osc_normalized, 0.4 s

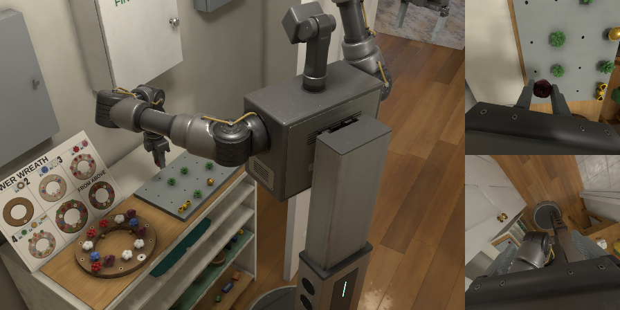R 30 -372 1486, 2 11 -99, -100 -7 -3, 110. L 539 287 962, 0 0 -100, -100 -6 0, 33. Base. Camera -736 764 2031, 67 -42 -62, -55 -83 -3

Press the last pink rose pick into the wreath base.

[0.000, 0.000, 0.000, 0.000, 0.000, 0.000, -1.00, -0.265, 0.517, 0.001, 0.000, 0.000, 0.000, 0.99, 0.000, 0.000, 0.000]
